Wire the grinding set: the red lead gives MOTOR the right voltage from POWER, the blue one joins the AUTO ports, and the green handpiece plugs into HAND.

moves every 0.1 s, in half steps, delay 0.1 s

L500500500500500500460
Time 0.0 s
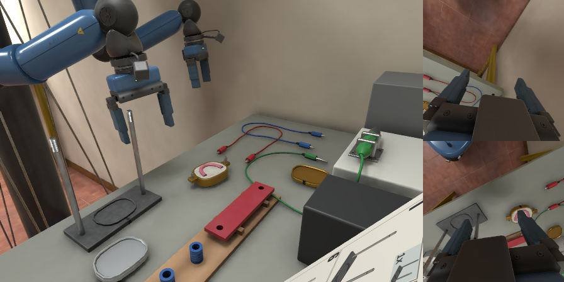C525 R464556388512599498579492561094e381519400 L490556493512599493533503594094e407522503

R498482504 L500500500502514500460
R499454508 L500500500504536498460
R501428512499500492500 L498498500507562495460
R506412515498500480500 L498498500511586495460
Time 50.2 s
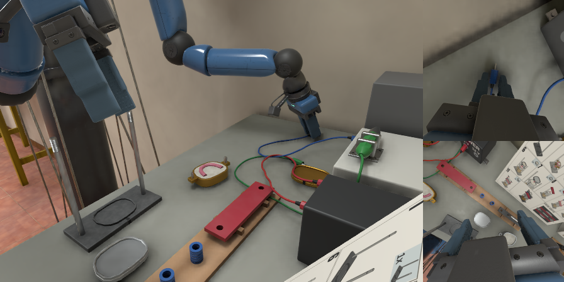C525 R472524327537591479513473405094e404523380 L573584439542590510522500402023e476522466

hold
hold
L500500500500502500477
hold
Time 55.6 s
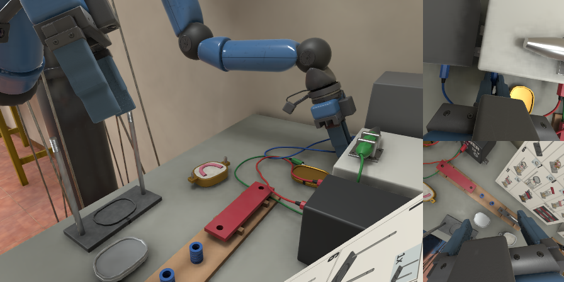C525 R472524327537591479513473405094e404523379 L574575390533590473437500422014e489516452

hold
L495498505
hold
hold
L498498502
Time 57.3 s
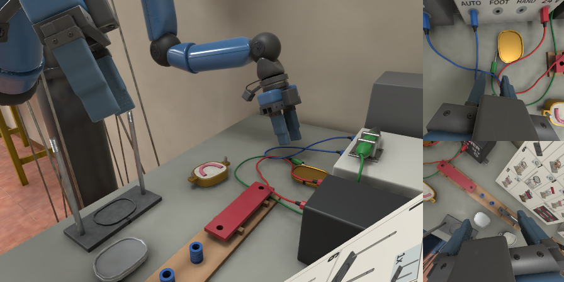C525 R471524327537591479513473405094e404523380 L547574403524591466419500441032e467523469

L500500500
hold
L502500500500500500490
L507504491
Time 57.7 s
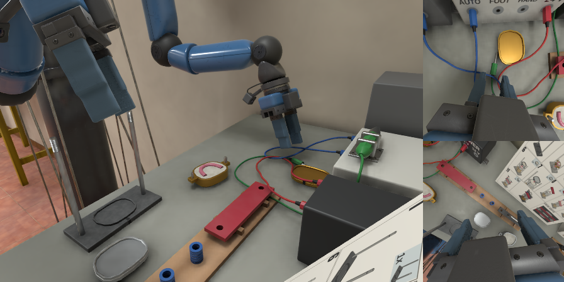C525 R471524327537591479513473405094e404523380 L547575403524591466419500441032e467523468

L514510484
L518512480
L516514482500502498500
L511520489
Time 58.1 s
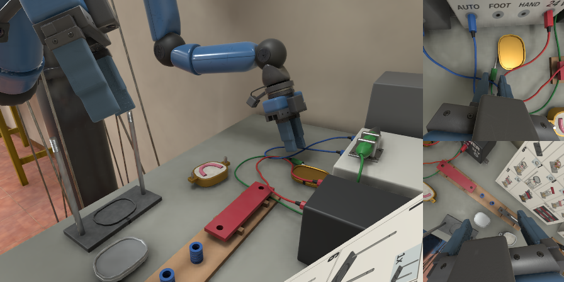C525 R472524327537591479513473405094e404523380 L550577400524591466419500441022e471522466

L503524496
L496524502
L493520507
L493514509
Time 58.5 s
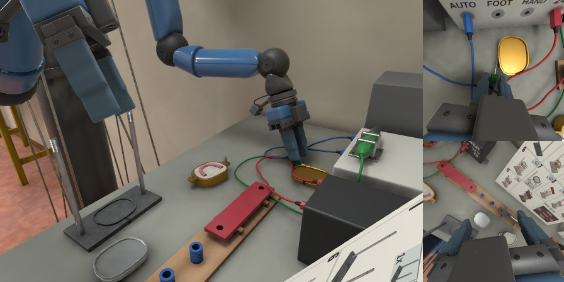C525 R471524327537591479513473405094e404523380 L550582399525591466419500442022e471522466

L495510507
L496506502
hold
hold
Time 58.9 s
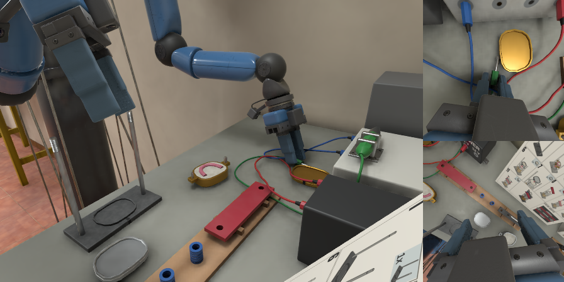C525 R472524327537591479513473405094e404523380 L549584400525591466419500442022e470522466

L500498500500500500478
hold
hold
hold
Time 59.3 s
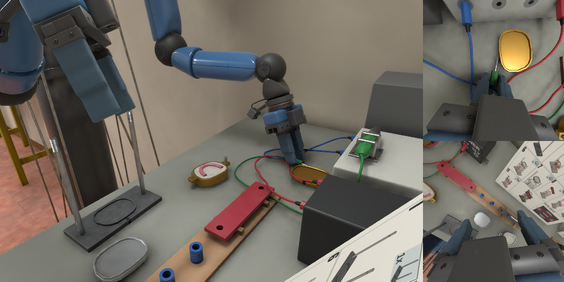C525 R472524327537591479513473405094e404523380 L549584400525591466419500442022e470522466

hold
hold
hold
hold
L498472498500498500500
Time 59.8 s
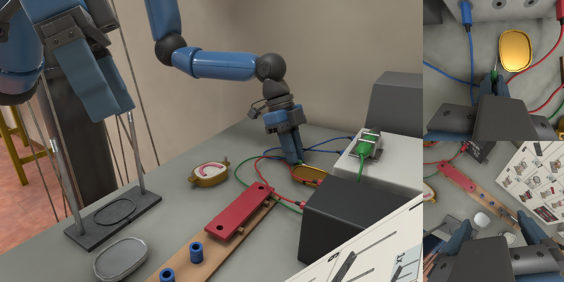C525 R471524327537591479513473405094e404523380 L549584400525591466419500442013e470522466

L497446488500494500500
L493446461500484502500
L490458431500474502500
L492480416500470500500
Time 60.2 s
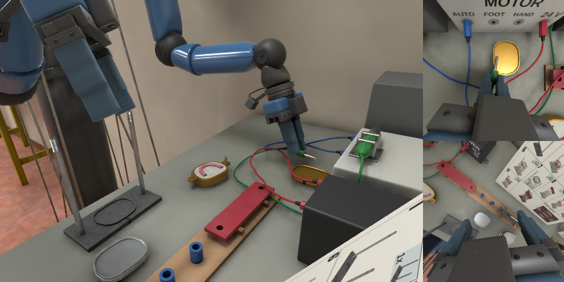C525 R471524327537591479513472405094e404523380 L548573392528591469426500433013e472522463

L500500419498472500500
L511508438498482500500
L518508464500492500500
L514504484
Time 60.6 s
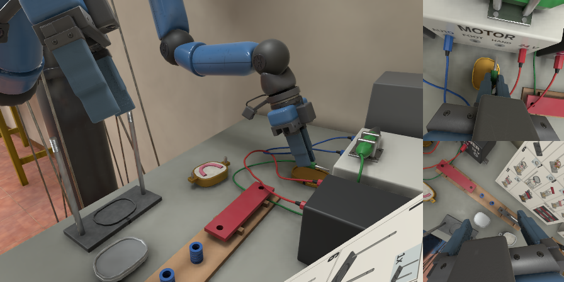C525 R472524327537591479513473405094e404523380 L550575378532591474437500423013e478520454

hold
hold
hold
L503500496
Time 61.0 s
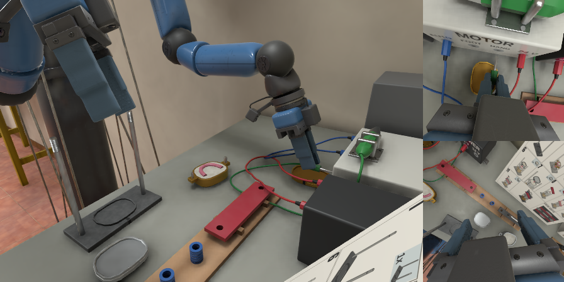C525 R471524327537591479513473405094e404523380 L550575378532591473437500423013e478519453

L509500491
L513500490
L513500490
L511498491
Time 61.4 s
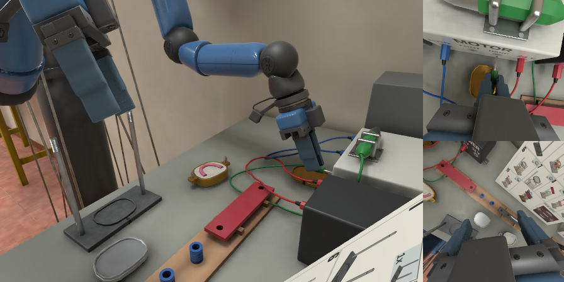C525 R472524327537591479513473405094e404523380 L552575376532591474437500423013e480519451

L513498490498500498500
L515498488
L517498488
L520496485498500498500
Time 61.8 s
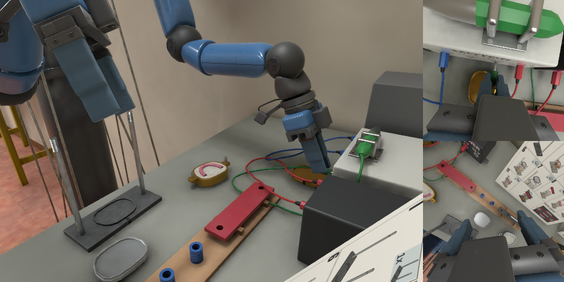C525 R471524327537591479513473405094e404523380 L555575373533591473437500423013e483517448

L522496483498500496500
L524496481
L530494478495500495500
L530498478
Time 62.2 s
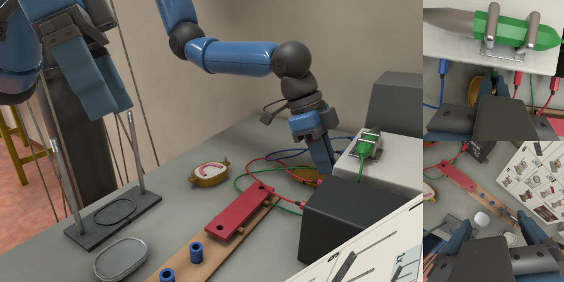C525 R471524328537590479513472405094e404523380 L558575371533590473437500423013e486515446

L526496481
L526496481
hold
hold
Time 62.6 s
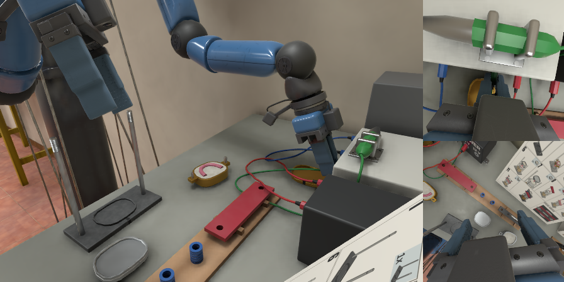C525 R470523328537590479513472405094e404523380 L558575371532591474437500423013e487515444

hold
L517496488495500495500
L509498495497500494500
L502498500498500496500
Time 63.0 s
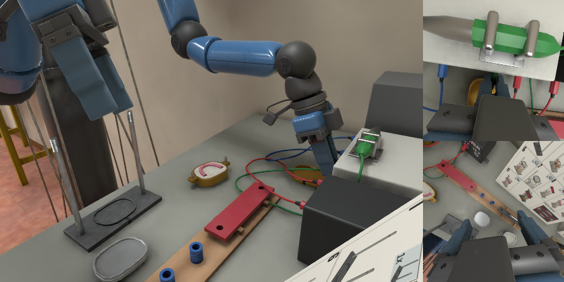C525 R471524327537591479513472405094e404523380 L558575371532591474437500423013e486515445

L496500502498500500500
L494500503500500500500
hold
hold
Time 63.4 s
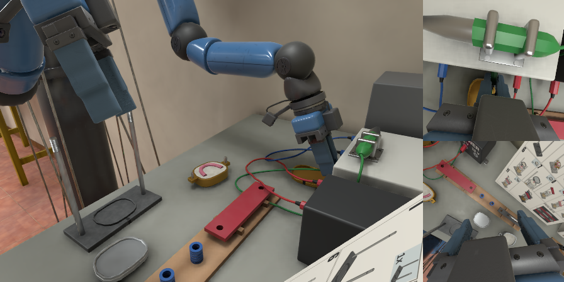C525 R472524327537591479513473405094e404523379 L558575371533591473437500423013e485516446

L497500504500500502519
hold
L495500505
hold
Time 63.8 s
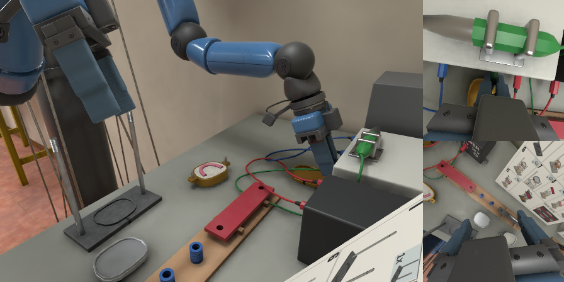C525 R472524327537591479513473405094e404523380 L558575371532591473437500423029e485516446

hold
hold
L495488505
L482470514
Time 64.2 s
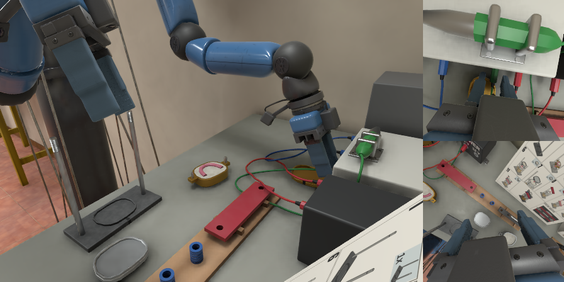C525 R472524327537591479513473405094e404523380 L557574372532591473437500423032e484516447

L467454526
L454442536
L445438543
L439444548
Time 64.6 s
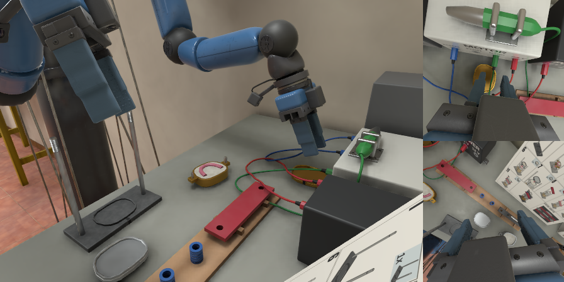C525 R471524327537591479513473405094e404523380 L548562379532591473437500423032e477520455

L437450548
L441456545
L450464538
L463474529
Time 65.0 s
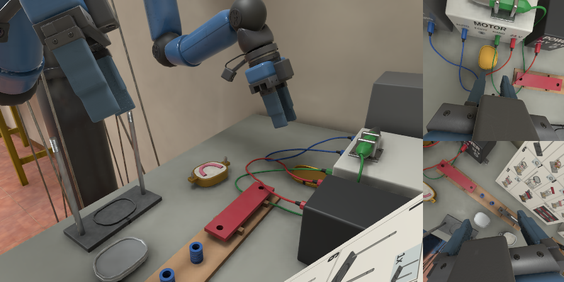C525 R471524327537591479513473405094e404523380 L535552389532591473437500423032e468522464

L476484519
hold
hold
hold
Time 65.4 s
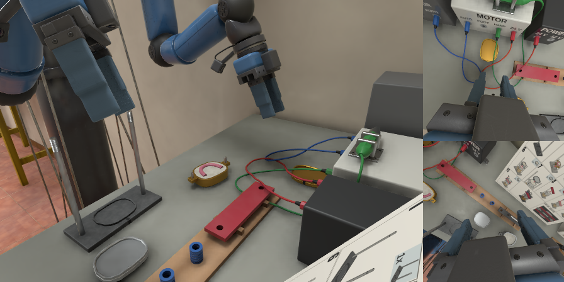C525 R471524327537591479513473405094e404523380 L532550392532591473437500423032e466523466

hold
hold
hold
hold
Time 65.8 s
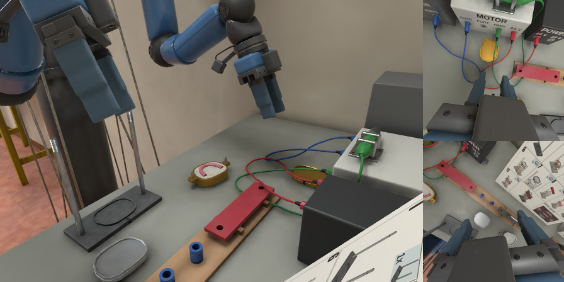C525 R471524327537591479513473405094e404523380 L532550392532591473437500423032e466523466

hold
L500498500
hold
hold
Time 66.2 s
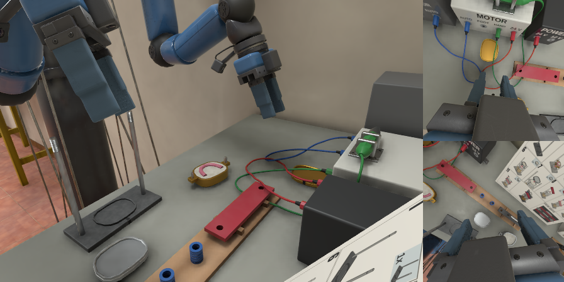C525 R471524327537591479513473405094e404523380 L532550392532591473437500423032e466523466

done
